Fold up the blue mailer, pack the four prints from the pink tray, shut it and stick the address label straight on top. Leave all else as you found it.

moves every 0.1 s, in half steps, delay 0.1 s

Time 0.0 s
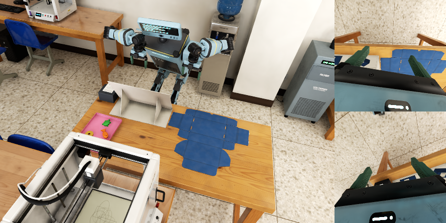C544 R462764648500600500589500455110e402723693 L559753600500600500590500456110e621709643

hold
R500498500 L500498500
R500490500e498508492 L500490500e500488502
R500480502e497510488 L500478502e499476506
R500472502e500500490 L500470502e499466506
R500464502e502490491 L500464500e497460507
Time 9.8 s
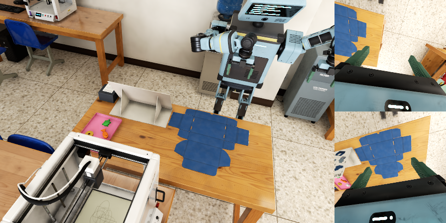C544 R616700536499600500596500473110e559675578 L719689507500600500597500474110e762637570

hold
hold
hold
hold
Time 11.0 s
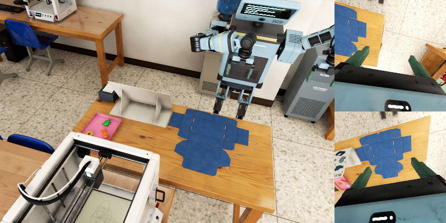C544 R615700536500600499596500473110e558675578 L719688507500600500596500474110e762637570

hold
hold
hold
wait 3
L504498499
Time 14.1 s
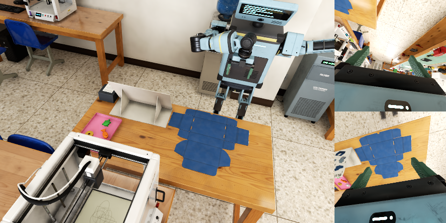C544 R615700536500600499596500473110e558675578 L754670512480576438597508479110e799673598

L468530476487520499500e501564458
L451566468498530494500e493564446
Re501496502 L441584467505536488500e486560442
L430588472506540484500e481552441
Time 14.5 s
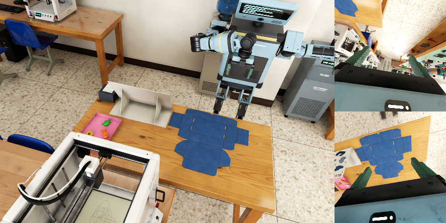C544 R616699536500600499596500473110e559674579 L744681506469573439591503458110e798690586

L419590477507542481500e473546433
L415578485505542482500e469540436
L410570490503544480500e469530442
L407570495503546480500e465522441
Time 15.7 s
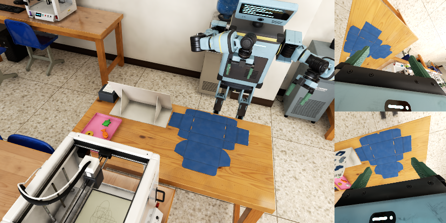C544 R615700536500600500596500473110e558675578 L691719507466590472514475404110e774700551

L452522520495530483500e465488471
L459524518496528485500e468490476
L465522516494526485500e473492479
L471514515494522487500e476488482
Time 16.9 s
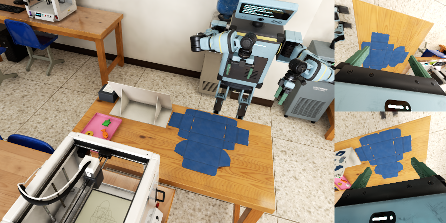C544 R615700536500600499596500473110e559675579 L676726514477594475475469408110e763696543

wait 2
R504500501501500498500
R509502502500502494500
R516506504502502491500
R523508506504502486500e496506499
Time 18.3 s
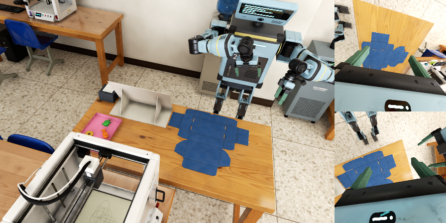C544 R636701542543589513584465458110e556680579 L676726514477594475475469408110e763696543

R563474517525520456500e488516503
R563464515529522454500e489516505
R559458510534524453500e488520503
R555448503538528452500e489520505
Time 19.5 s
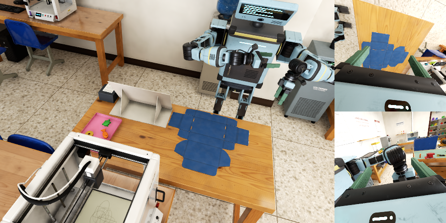C544 R659666530599491494495510401110e548692582 L676726514477594475475469408110e763696543

R459484408577538455500e486526510
R450506404579538457500e486528510
R442526404582538458500e487526512
R436552406585538461500
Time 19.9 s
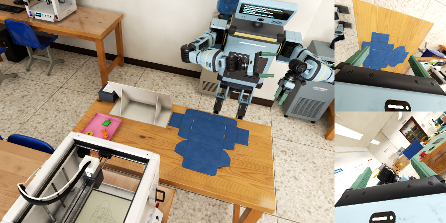C544 R648667510587475457483567428110e545697585 L676726514477594475475469408110e763696542

R432574415585538463500
R432594428586538465500
R432612443586538467500e489524512
R435626460585536472500e489524513
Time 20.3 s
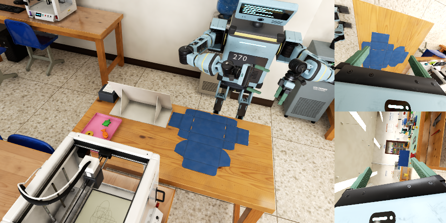C544 R634686493565495425494599488110e543702587 L676726513477594475475469408110e763696543

R438638480585536476500e489522513
R440638500580534481500e489516513
R442636516574532489500e489514513
R442624529566530498500e489510513
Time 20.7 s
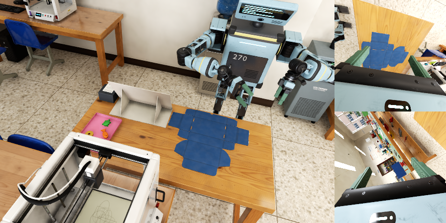C544 R621715492547535419512588545110e541707590 L676726514477594475475469408110e763696543

R441612540560528506500e489506512
R443602549555524511500e491506511
R446592557551522512500e491506511
R448580565549520513500e491504511
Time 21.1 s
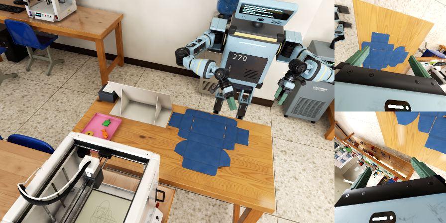C544 R609737502530568433519564574110e538708593 L676726513477594475475469408110e763696543

R451576570549516513500e493506510
R456564571545514512500e493504510
R460554572543512513500e493502510
R463548573541512511500e494504508
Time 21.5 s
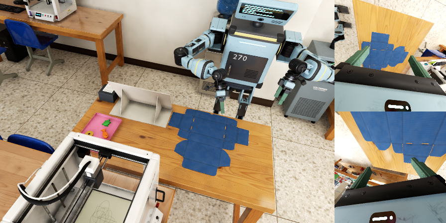C544 R600750515518587455523541588110e537709595 L676726514477594475475469408110e763696543

R465536568536510510500e494504508
R470530563532508512500e495504505
R473522560530506510500e497502505
R476518555527504509500e497502505
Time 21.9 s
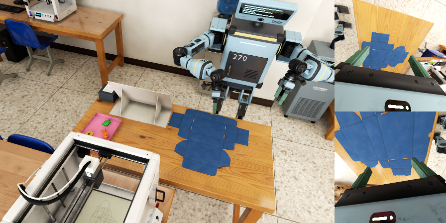C544 R592759531507598481527517595110e535710597 L676726514477594475475469408110e763696543

R480512545523504508500e497502503
R482512540521502507500e499504502
R487508533516502506500
R490502524512502505500
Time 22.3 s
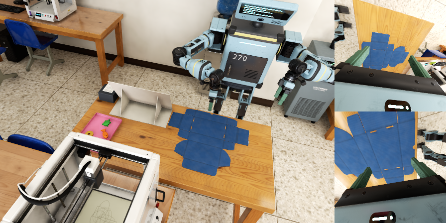C544 R588761540502600495528504596110e534711598 L676726514477594475475469408110e763696543

R493504519509500504500
R494502510
R497500505502500501500
L500500500
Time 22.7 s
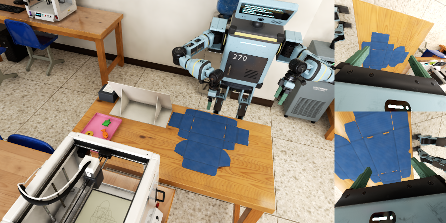C544 R587762543500600500528500596110e534710599 L676726514477594475475469408110e763696543

hold
hold
L483534507509500493500
L467570516515500487500
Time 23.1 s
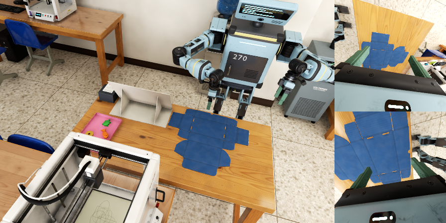C544 R587761543499600500528500596110e534710598 L676729514478595477475472408110e761697542

L457586518518500484500
L457582518516500483500
L459582518516500483500
L459582518516500485500
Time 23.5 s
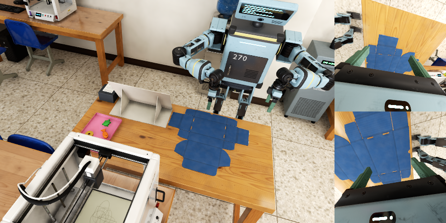C544 R587762543500600500528500596110e534710598 L666747518490599489472487405110e748704536

L461582517518500484500e437530485
L463576517516500485500e440526488
L476548511510500491500
hold
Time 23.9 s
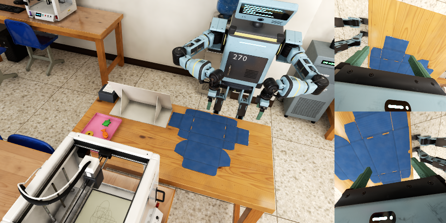C544 R587762543500600500528500596110e534711598 L659762521500600501472501404110e736710534

hold
hold
R485552485499500498485
R471604473499500498470
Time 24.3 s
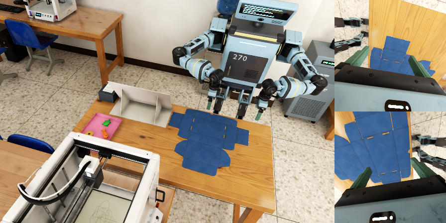C544 R586765541500600500528500596106e534712599 L659761521500600500472500404110e736710534

R467628470
R471626471
R482630480
R491624492
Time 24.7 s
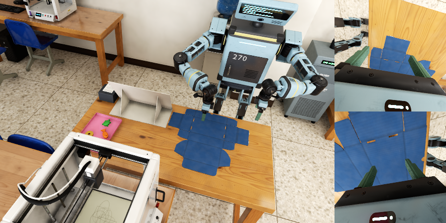C544 R581792535501600500529500596080e539724599 L659762521500600500472500404110e736710534

R498578499e518528497
R498528501
hold
hold
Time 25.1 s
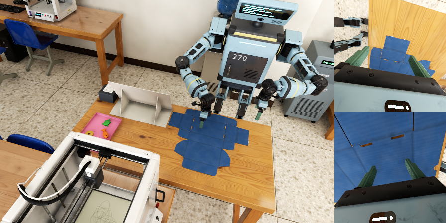C544 R580802535501600500529500596080e541727599 L659761521500600500472500404110e736709534

hold
hold
R500516500
R500530500501500502500
R500536500
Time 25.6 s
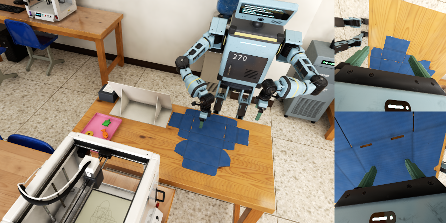C544 R580805535501600500529500596080e542729599 L659762521500600500472500404110e736710534

R503528497
R521522494
R543522490 L498506494500500500477
R558522485 L502526464500492500500
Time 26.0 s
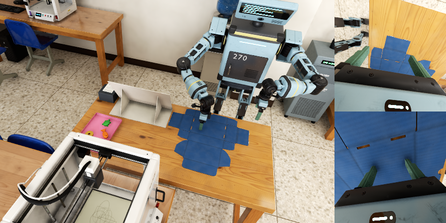C544 R581807535500600499529501596080e543730598 L659761522500600500472500404110e736709534

R565522486 L508544433499484498460
R565522486 L509552421499482498473
R563522488 L508552419498482499465
R561522487 L508554419497480497500
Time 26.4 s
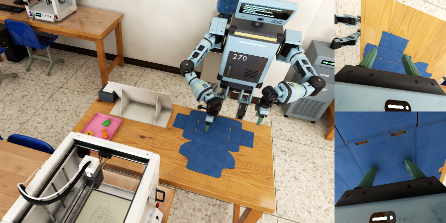C544 R593807531499600500529501596080e552732591 L660771509501600500482501402058e732714534

R563522486 L509552421497480497469
R565522486 L508552419498480499500
R565522488e545510475 L509554421498480499472
R497502497500500500500 L499492511500504500500
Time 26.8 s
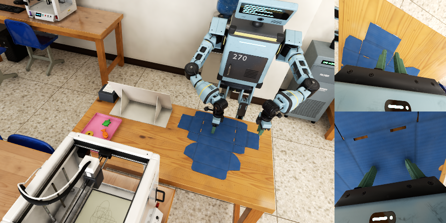C544 R601807528500600500529500596080e557733588 L662781495503600500495500400020e726717534

hold
hold
hold
hold
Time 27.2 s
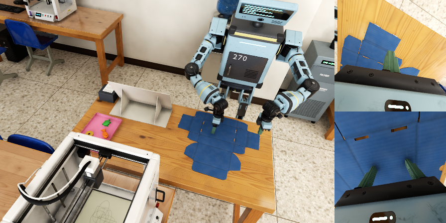C544 R601807528499600500529501596080e557733588 L662780496503600500493500400000e728717534

R482498509500504500500
R465498516502506499500 L499504498
R472506512 L501522487500496500500
R493516504 L501544475499492498500
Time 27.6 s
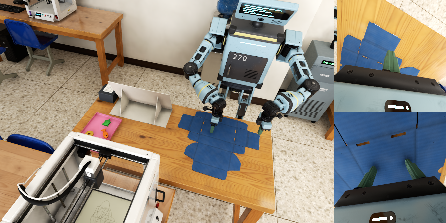C544 R596806530500600500532500595080e553733590 L662781495503600500493500400000e727718535

R513514496 L505558465499490498500
R527514494502498499500 L504558463500490500500
R539514491 L504556463498492499500
R543514490502496499500 L502556464498492499500
